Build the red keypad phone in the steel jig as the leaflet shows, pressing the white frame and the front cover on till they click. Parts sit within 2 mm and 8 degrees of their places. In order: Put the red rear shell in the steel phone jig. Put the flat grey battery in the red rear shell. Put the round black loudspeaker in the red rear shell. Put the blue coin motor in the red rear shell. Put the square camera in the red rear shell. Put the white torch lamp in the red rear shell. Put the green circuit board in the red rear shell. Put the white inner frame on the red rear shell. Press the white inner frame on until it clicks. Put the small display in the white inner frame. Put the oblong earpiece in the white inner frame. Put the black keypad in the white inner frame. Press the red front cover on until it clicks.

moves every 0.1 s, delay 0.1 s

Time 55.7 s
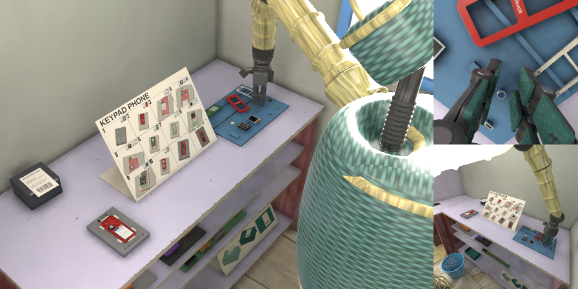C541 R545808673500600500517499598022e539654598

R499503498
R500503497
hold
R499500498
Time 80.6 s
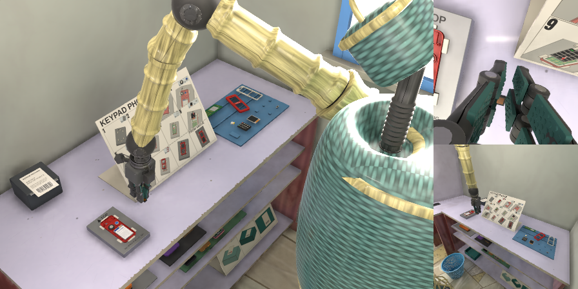C541 R435801530490599510564499577012e486632514

R456499472e489514482
R461499478e491512486
R468501484e492513491
R474504487e492513493
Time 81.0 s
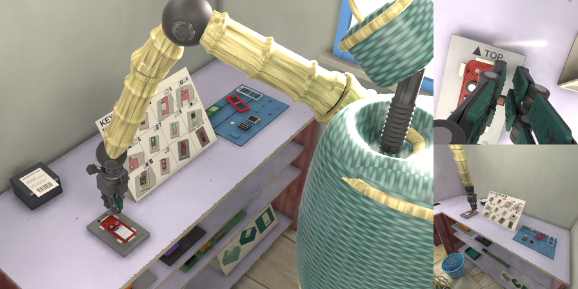C541 R418801520490599510564499577012e481637507

R481508491e492514495
R487513495e492516497
R491513497e494514498
R497510499e496509499
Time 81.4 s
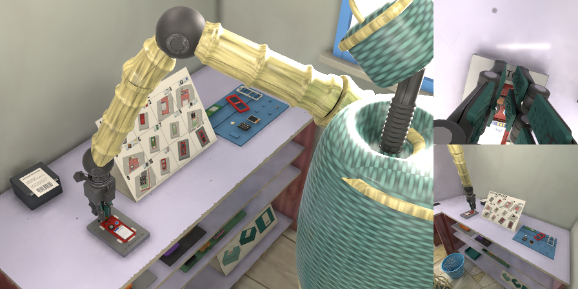C541 R412806518490599509564499577012e478644506

R499505500e498504499
Re499502501
hold
hold
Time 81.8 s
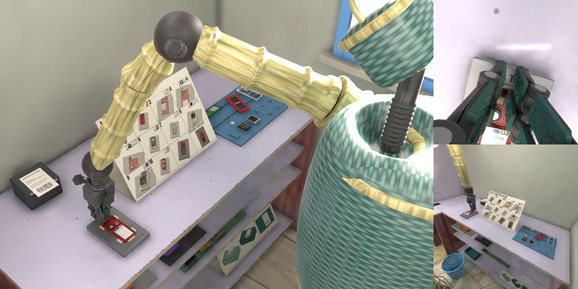C541 R411807518490599509564499577012e478645506

R501501499
R501502499501500500500
R501502499
R500502500
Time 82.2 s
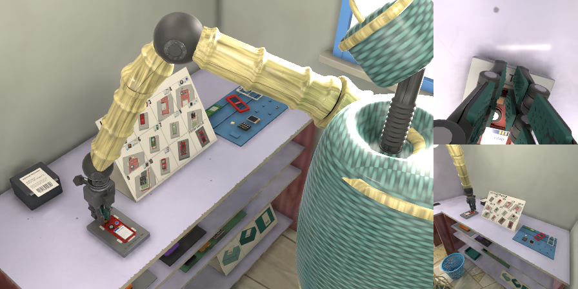C541 R412808517490599510564499577012e477646504

hold
hold
hold
hold
R501500499
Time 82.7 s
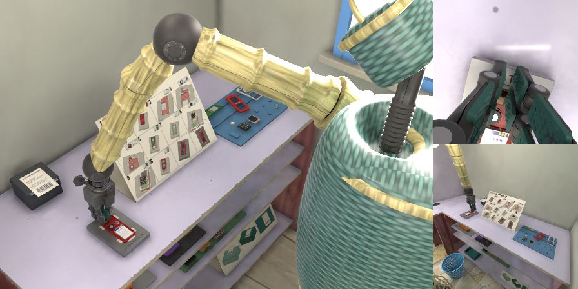C541 R412808518490599510564499577012e477646505

hold
R500499499
hold
hold
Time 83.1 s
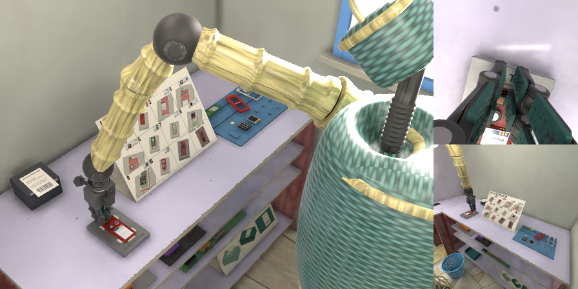C541 R412808517490599510564499577012e477646504

hold
R500500500500500499505
hold
hold
hold
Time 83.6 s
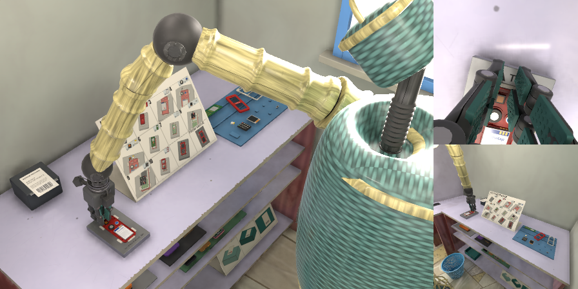C541 R412808517490599510564498577017e477646504

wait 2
R501493500
R502487501500500500507
R510486504500502501500
R520488508500505500500
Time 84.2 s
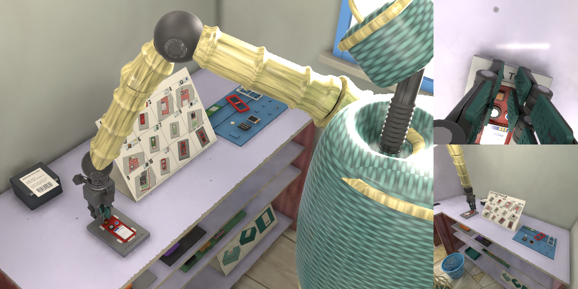C541 R412805518490599510564498577022e479642504

R534493515500508500500
R545498522499510500500
R549501527499511500500
R547500530500512500500
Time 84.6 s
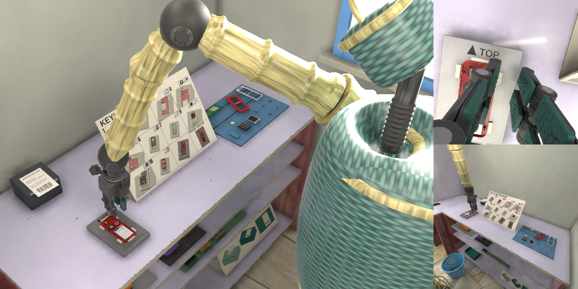C541 R429802525491599511574499568024e483634508

R546501532500512499500
R544500535500511499500
R541500538500512499500
R540501540500512499500
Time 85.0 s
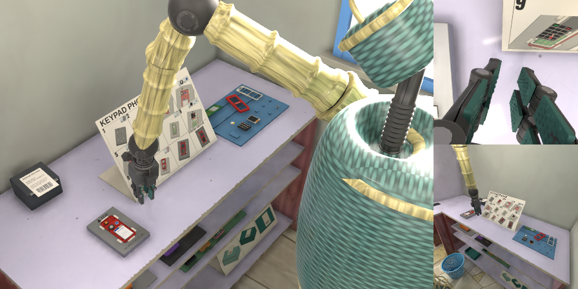C541 R448802540493599512584499554024e487630516

R539501541500512499500
R537500541500511500500
R537500541500511500500
R537500542501511500500
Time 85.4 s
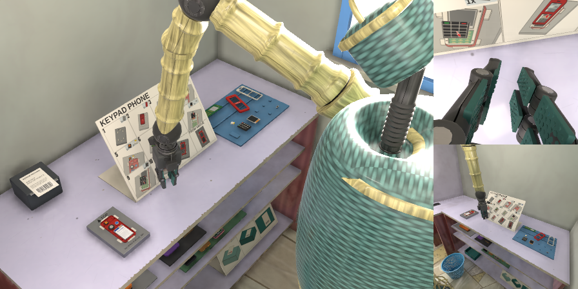C541 R465802557495599513592500538024e493629531

R537500542501512500500
R537500542500512499500
R537500542500511499500
R537500542500511500500
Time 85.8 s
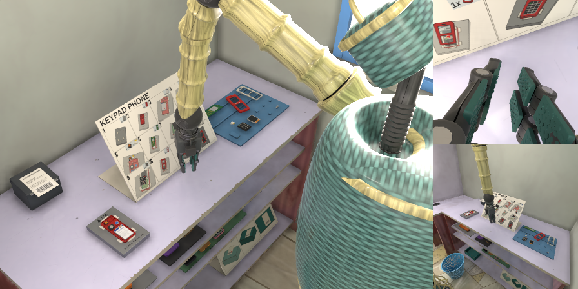C541 R481802576498599514598499521024e501628546

R536500542500512500500
R536500543501512500500
R535500544501511500500
R534500544500511499500
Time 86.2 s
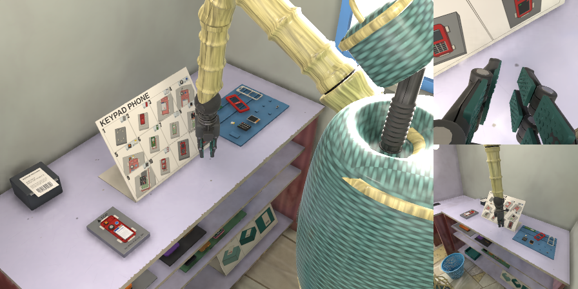C541 R497803594500599514600500504024e512628562

R531499546500512499500
R528499548501512500500e527505531
R524499550501512500500e527507530
R520500551500511500500e524509527
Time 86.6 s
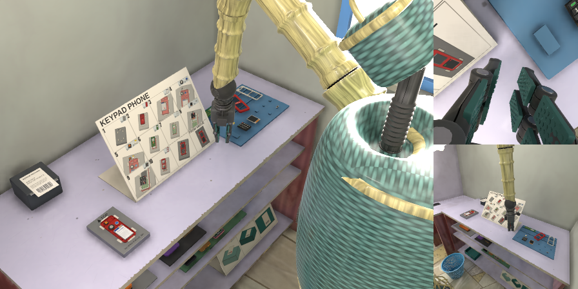C541 R510802615503599514599499486024e525630576

R517500553500511500500e521511524
R514500552501511500500e518513522
R511501545501510500500e514513519
R508503536501508500500e509513515
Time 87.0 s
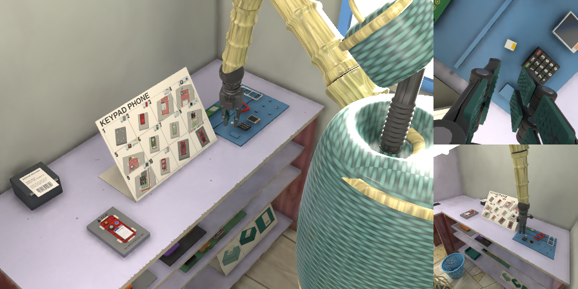C541 R517803637505599513595499470024e533636586

R505508525501505500500
R502513515501503500500
R501512507
R500508502
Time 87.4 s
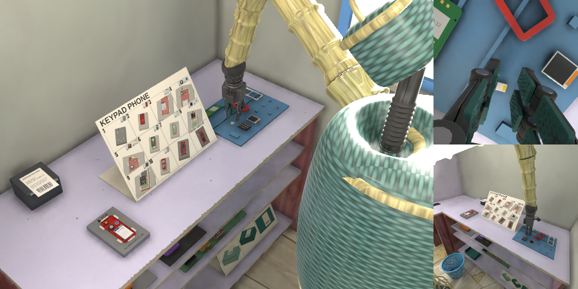C541 R519807647506599513593499463024e534642590

R500503499
R499500498500500500500
hold
hold
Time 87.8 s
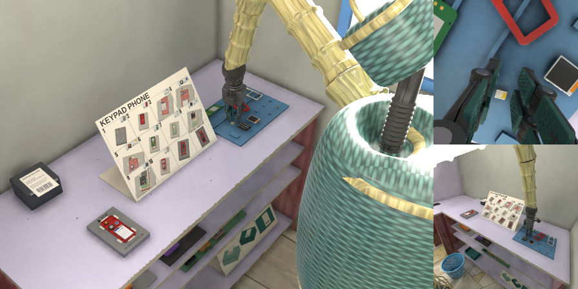C541 R519809648506599513593499463024e534643590

hold
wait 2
R500498499
hold
R500499499
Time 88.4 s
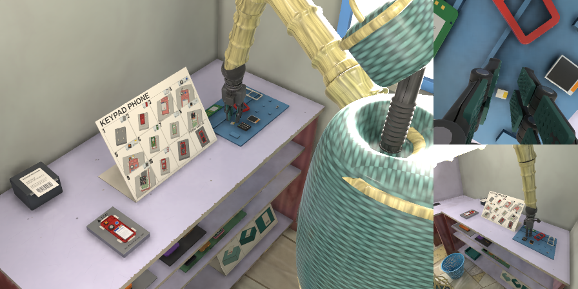C541 R519809648506599513593499463024e534643590

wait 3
R501500500
R501502501
R501503501
R501504500
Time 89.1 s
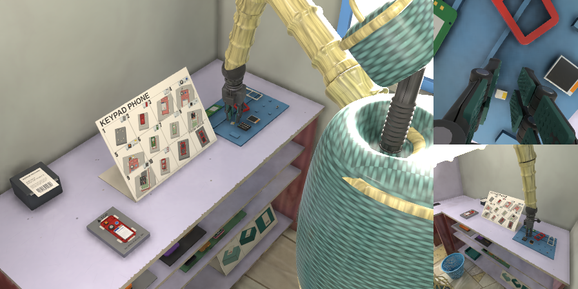C541 R519809648506599513593499463024e534644591

R501504500
R500504500
hold
R500501499
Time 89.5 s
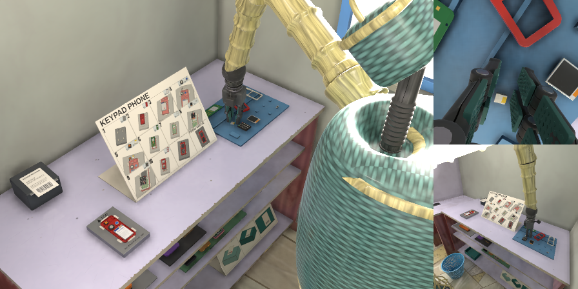C541 R519811648506599513593499463024e534645592

R501500499500500500487
hold
hold
hold
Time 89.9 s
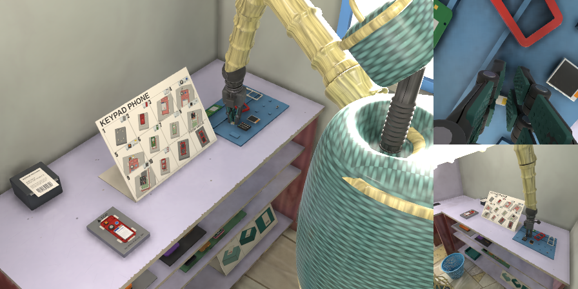C541 R520812648506599513593499463014e534646592

hold
R500499499500500500496
hold
hold
R500493500
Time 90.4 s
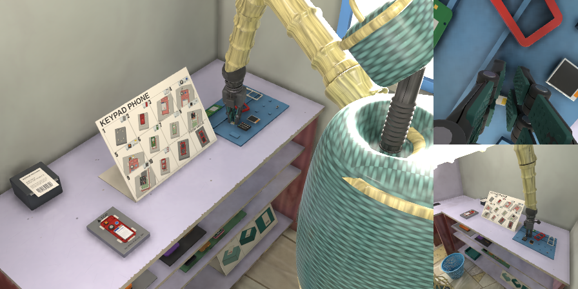C541 R520812648506599513593499463014e534646592

R500486498501499500500
R499480492501496500500
R497478485500493499500
R495485477500490499500
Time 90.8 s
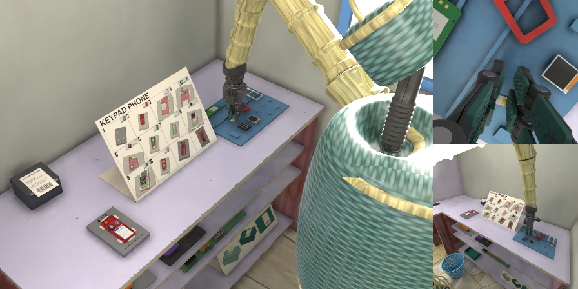C541 R519804645505599514595499469014e535638588

R494495471500487500500
R492500465500484500500
R489499461500481500500
R486499454500478500500
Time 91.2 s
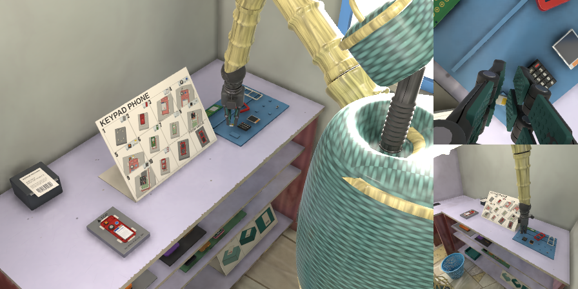C541 R516803631502599515600499492014e532633583

R482499450499476500500
R479499450499476500500
R476500452500476500500
R473500454500475500500
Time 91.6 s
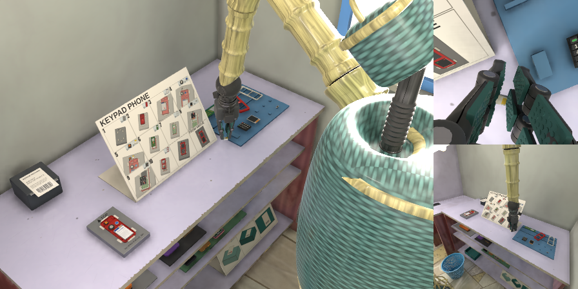C541 R507803610497599514596499528014e524629574

R470499455500475500500
R469499456499475500500
R469499457499476500500
R467499459500476500500
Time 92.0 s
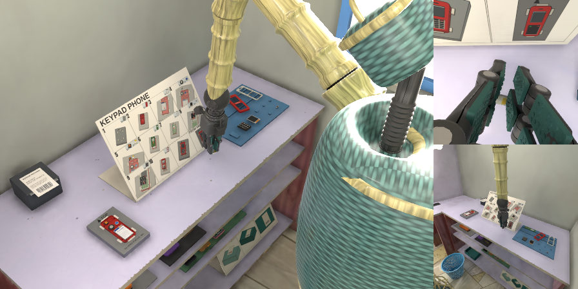C541 R493803591492599511579499561014e515628565

R466500458500475500500
R465499457500475500500
R466499458500475500500
R466499459499475500500
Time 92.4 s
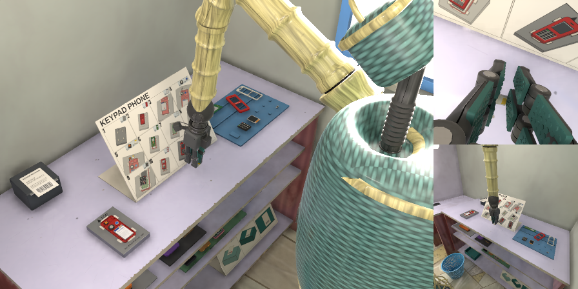C541 R478803573489599508551499586014e506628554

R466499460499476501500
R465499461500476501500
R465500460500475500500
R464499460500475500500e494506496
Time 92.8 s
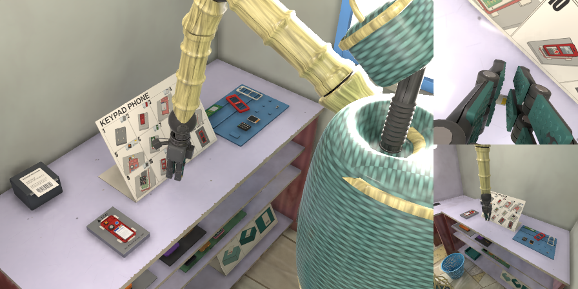C541 R463803555487599503515499599014e501629547

R463499461500476500500e495508500
R463499463500476500500
R462499464500475501500
R461499464499475501500
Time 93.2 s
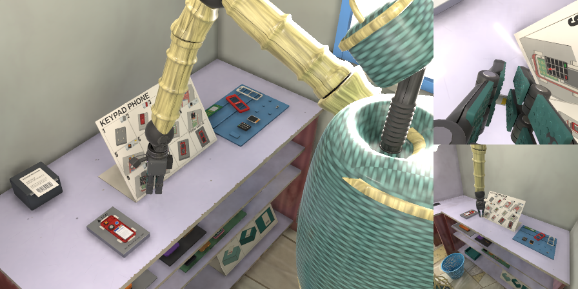C541 R447803539487599498478499598014e498633548

R460499465499476500500
R459500468500476500500
R459500469500476501500
R463499472500479501500
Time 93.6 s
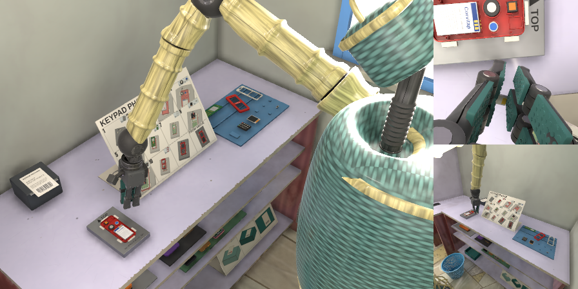C541 R429803525489599493444500583014e496644553

R469499476500482500500
R476499482500485500500
R481501487500489501500
R486505490499492501500
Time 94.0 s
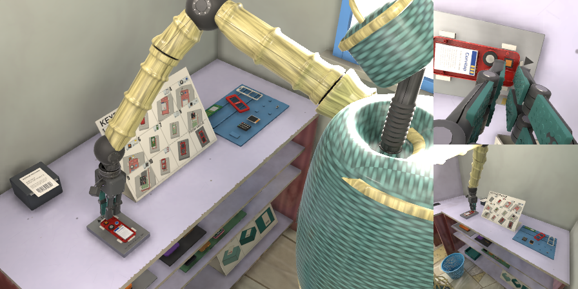C541 R417803516491599491427500568014e493652555

R491510492499495500500e495517503
R495510497500497500500e496512501
R499507499e498506500
R500502500500500501500
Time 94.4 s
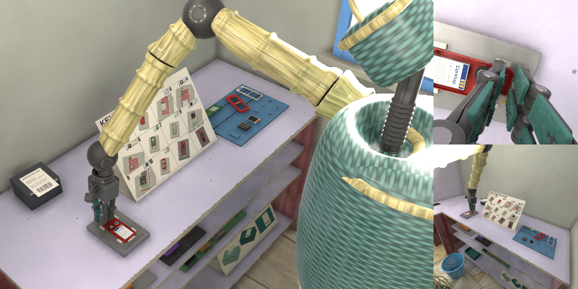C541 R415807514492599490423500564014e491658555

hold
hold
hold
hold
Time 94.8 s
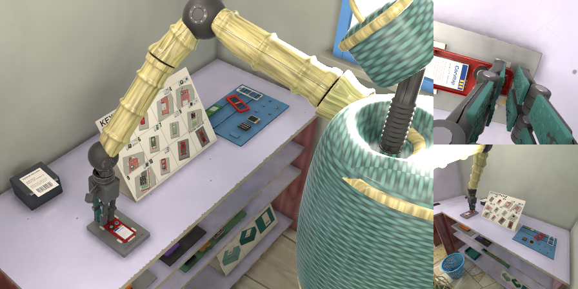C541 R415807514491599490423500564014e491658555

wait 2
R501501500
hold
R500500500
hold
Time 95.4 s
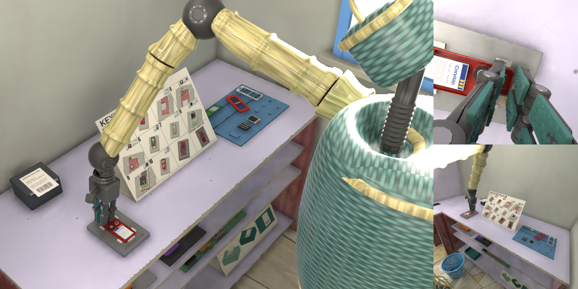C541 R415807515491599490423500564014e491658555

hold
R500500498
R500500496499499500500
R500501496
hold
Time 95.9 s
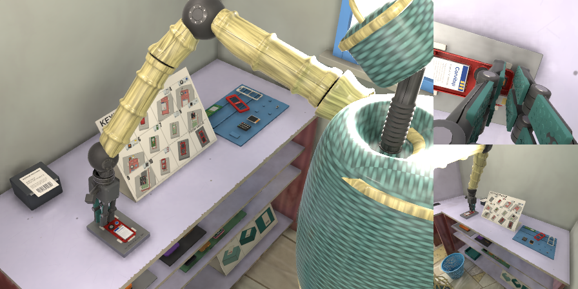C541 R415807514491599489422500563014e491659556

R500501500
hold
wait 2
R500500499
R500501499
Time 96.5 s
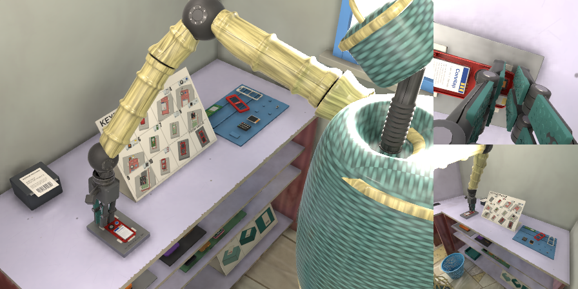C541 R415808513491599489422500563014e491659556

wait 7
R500500500
hold
hold
R500500500500500499510
R501500500500500499505
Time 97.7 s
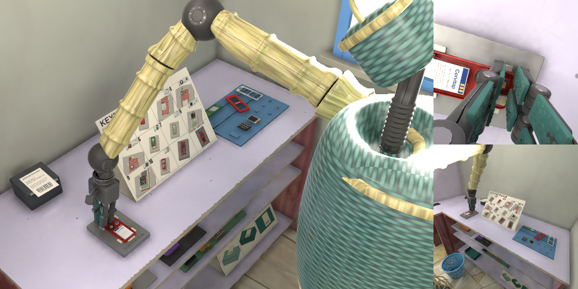C541 R415808513491599489422500563014e491659556

hold
hold
hold
hold
R500493499
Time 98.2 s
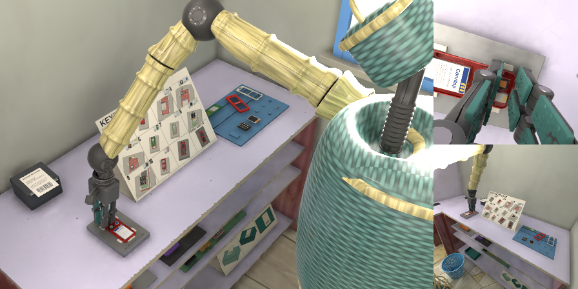C541 R415808513492599489422501563019e491659556

R501487500501501500540
R506484503501503500540
R513486506500506500540
R521492510500510500528
